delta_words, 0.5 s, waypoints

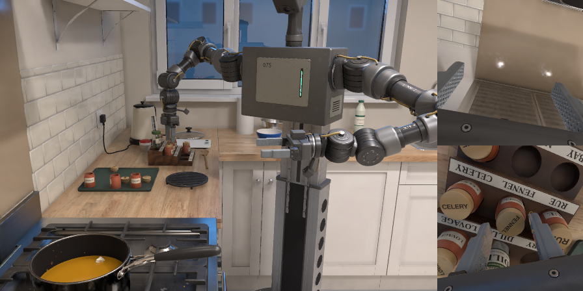R -234 477 1906, 0 100 0, 53 0 -85, 47. L 124 286 1051, -100 3 -1, 1 0 -100, 109. Base. Camera 1496, 0 26 97, 100 -1 0

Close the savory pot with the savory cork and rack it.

R left 11 up 65 near 61 cw 1 L right 1
